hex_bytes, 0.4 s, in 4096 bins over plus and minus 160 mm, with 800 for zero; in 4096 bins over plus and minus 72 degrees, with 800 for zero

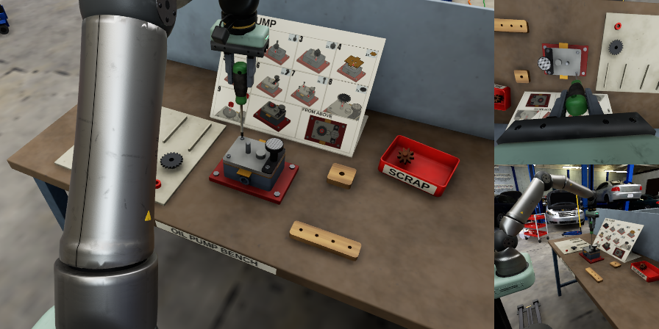R -20 494 767, 0 100 0, -95 0 30, 33. Camera 741, -1 70 71, 100 1 0

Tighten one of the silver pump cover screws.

7FF7FC80780180628DFDD
